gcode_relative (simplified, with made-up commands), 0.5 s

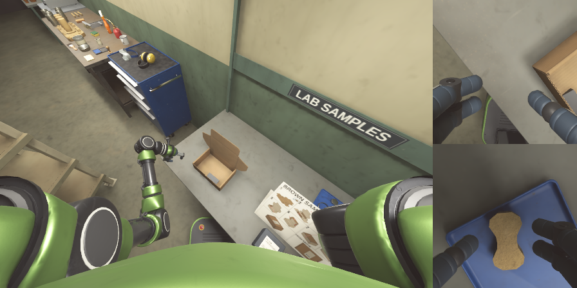R 125 -820 72, -20 -6 -98, -38 92 2, 52, tips 0 -35 145, 12 34 147, -12 34 146. L 490 243 186, 15 -8 -99, 7 -99 9, 44, tips 0 31 146, 12 -30 146, -12 -30 147. Base. Head 0 58. Camera 101 -2 974, 53 0 -85, 0 -100 0

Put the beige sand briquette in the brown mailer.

T1 G91 G1 X3.5 Y2.3 Z-38.8 A0.2 B0.4 C-0.2 S36.9
T1 M100 (thumb) 0.0 10.3 -2.0
T1 M100 (index) 0.0 -7.9 -1.1
T1 M100 (middle) 0.0 -7.4 -1.1
T2 G91 G1 X0.0 Y0.0 Z0.0 A0.0 B0.0 C0.0 S44.0
